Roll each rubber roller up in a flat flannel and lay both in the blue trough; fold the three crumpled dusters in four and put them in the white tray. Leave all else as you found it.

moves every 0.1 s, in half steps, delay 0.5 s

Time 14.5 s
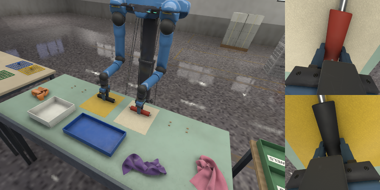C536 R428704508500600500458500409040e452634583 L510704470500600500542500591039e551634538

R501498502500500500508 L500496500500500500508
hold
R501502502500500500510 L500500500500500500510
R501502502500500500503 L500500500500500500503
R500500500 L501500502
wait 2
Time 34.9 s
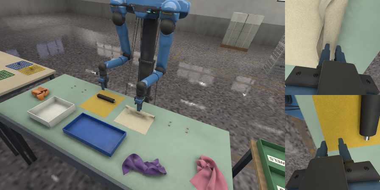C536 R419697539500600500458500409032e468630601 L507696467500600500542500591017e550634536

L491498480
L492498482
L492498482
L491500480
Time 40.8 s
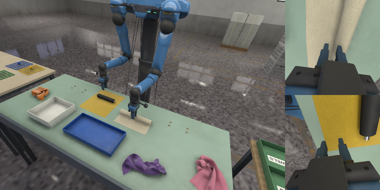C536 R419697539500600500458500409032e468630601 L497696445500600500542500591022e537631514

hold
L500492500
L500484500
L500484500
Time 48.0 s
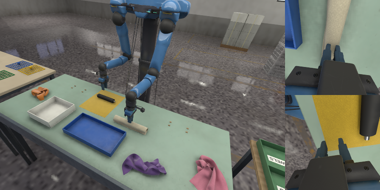C536 R419697539500600500458500409032e468630601 L491696433500600500542500591012e531626502

L493502484
L493502485
L494502487
L495502491
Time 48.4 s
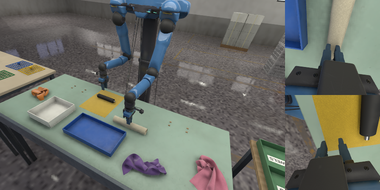C536 R419697539500600500458500409032e468630601 L490696429500600500542500591012e528624498

L498504494
hold
hold
L500504500
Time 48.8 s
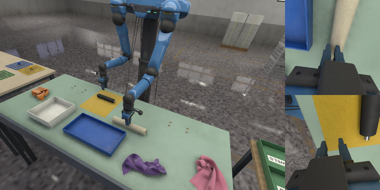C536 R419697539500600500458500409032e468630601 L488696426500600500542500591012e526622494

hold
L498500501500500500504
L497488505
L497472509500500500508
L494466515
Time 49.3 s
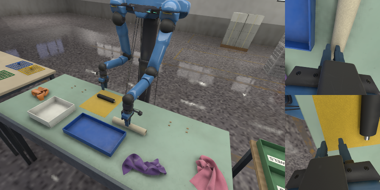C536 R419697539500600500458500409032e468630601 L487696424500600500542500591012e525621492

L493472517500500500510
L489484525
L487496532
L482500542
L477500552500500500504
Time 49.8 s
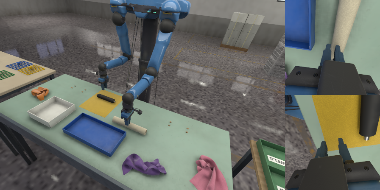C536 R419697539500600500458500409032e468630601 L487694425500600500542500591012e526622494

L472500564
L470500571
L468500578
L466500585500500500503
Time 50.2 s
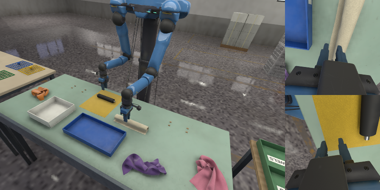C536 R419697539500600500458500409032e468630601 L485689430500600500542500591022e527624498

L463500588
L462502590
L463502592
L465500593
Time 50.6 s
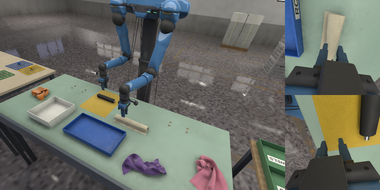C536 R419697539500600500458500409032e468630601 L479689442500600500542500591026e528627507

L467500593
L468500590503500501503
L472500587
L475500584
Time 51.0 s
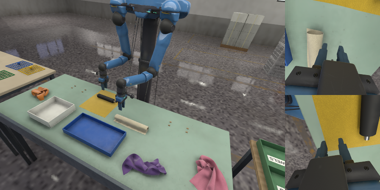C536 R419697539500600500458500409032e468630601 L472689461501600499542501591029e530631517

L479500578
L483502571
L489508569
R500502500 L491514570
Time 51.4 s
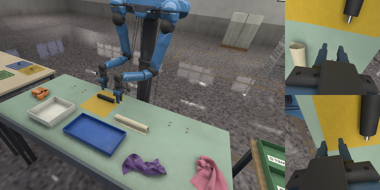C536 R419697539500600500458500409032e468630601 L463689484500600499542500591029e532632524

R500506500 L493524570500502500500
R499508498 L496534564
R499508498 L499536549
R499510498 L499532530
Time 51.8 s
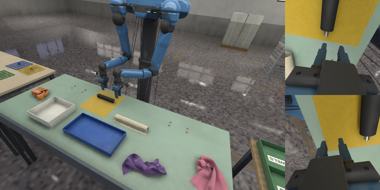C536 R419697539500600500458500409032e468630601 L458689501500600500542500591032e533633529

R500518500 L499530515
R500524500 L499528504
R500526500 L500526500
R500524500 L500522500
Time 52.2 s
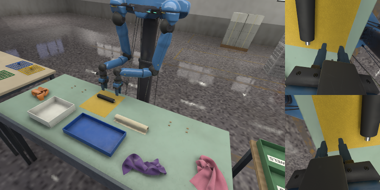C536 R419698539500600500458500409032e468630601 L456695517501600499543500590032e535633532

R500518500 L500516500
R500512500 L500510500
R500508500 L502506499
R500504500 L502506499
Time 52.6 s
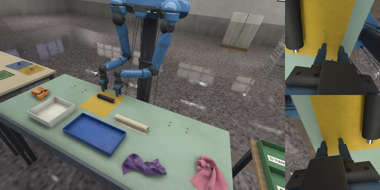C536 R419701539500600500458500409032e468630600 L456701521501600500543500590032e535633532

L500504500
hold
hold
R499504498500500500497 L499502498500500500497
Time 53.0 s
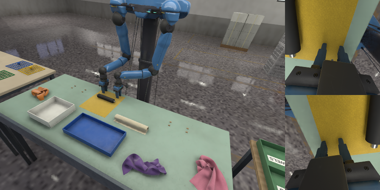C536 R419706539500600500458500409032e467631600 L456706521500600500543500590032e534633532

R499504498500500500504 L499502496500500500493
R499506496
R499506496498500501490 L499502496500500500490
R499506496 L496502495
R499506496500500500495 L497502497500498500496
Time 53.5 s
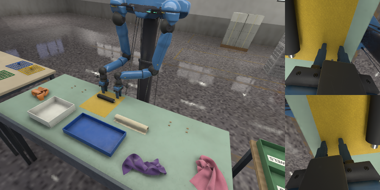C536 R419706539500600500458500409032e467631600 L456706521500600500543500590032e534633532

R499506496 L499502496
R499506496500500500497 L498502494500500500496
R499506496
R499506496498500501496 L499502496500500500496
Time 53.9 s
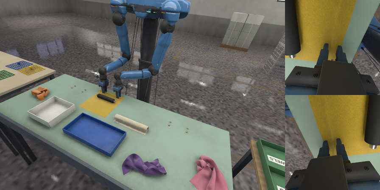C536 R418706538500600500458500409023e467631599 L456706520500600500543500590022e534633532

R499506496 L498502494
R497506497500500500497 L496502495500500500497
R497506497
R499506496500500500497 L499502496499500498497
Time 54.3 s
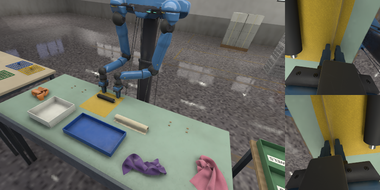C536 R418706537500600500458500409015e466631599 L456706520500600500542500591014e533633532

R499506496 L498502494
R499506496
R499506496 L497502497
R499506496 L497502497
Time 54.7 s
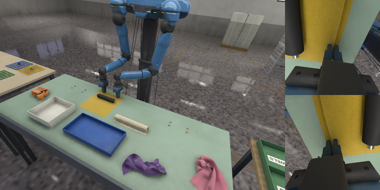C536 R418706537500600500458500409007e466631598 L456706519500600500543500590006e533633532

L499502496
hold
hold
hold
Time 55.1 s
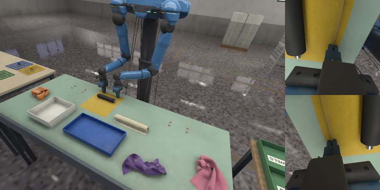C536 R418706536500600500458500409002e465631598 L455706518501600500543500590002e532633531

hold
R499496496 L499492496
R496484495 L496482495
R496474493 L496474493
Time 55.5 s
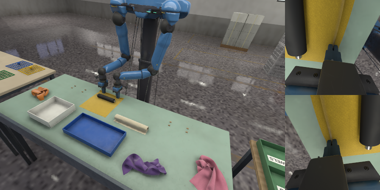C536 R417706536500600500458500409002e465631598 L455706518501600500543500590002e532633531

R498470492 L495470491
R496470489 L494468489
R493470485 L493468485
R492470482 L492470482
R489470478 L491472478
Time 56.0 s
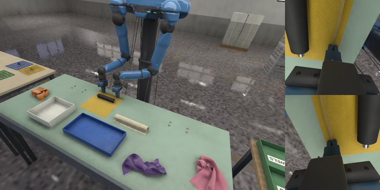C536 R417704535500600500458500409002e465632597 L455704517501600500543500590002e532633531

R488472477 L488472477
R488476475 L488476475
R487482473 L488482475
R489488474 L488488475
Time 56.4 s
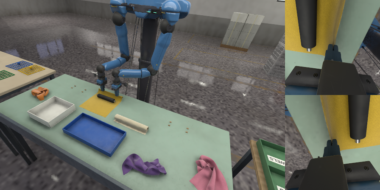C536 R416698533500600500458500409002e464632596 L453697515501600500543500590002e531632531

R489492474 L488492475
R488494475 L488494475
R488498477 L488498475
R488502477 L490502476
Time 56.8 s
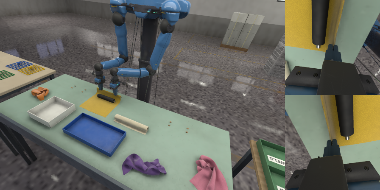C536 R413692527500600500458500409002e460633592 L451691509501600500543500590002e528632529

R491504478 L491504478
R491504480 L491504480
R492506482 L492506482
R493508484 L493510484
